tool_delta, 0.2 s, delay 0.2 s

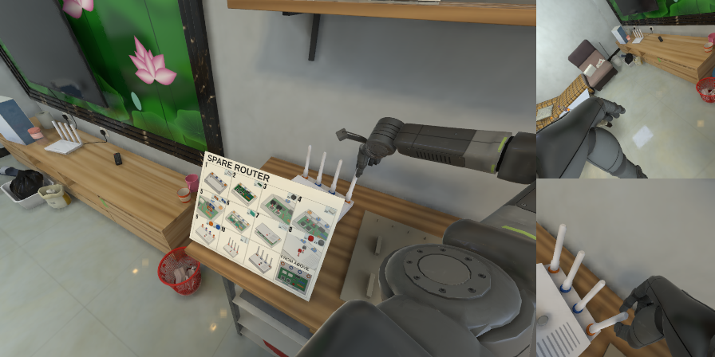R 312 459 571, 1 100 2, 34 -2 94, 8, tips 15 30 124, 18 60 126, 6 45 69, -10 42 62, -21 41 56. L -511 213 -121, 0 100 0, 76 0 -65, 96, tips 15 12 123, 21 -106 124, 4 -106 125, -13 -107 122, -28 -104 102. Base. Head -39 40. Camera 638, 1 66 75, 100 -1 0

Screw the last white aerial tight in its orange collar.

R500500500500500500492t493511500i507489499m500500499l500500500 L500500500 B500500500
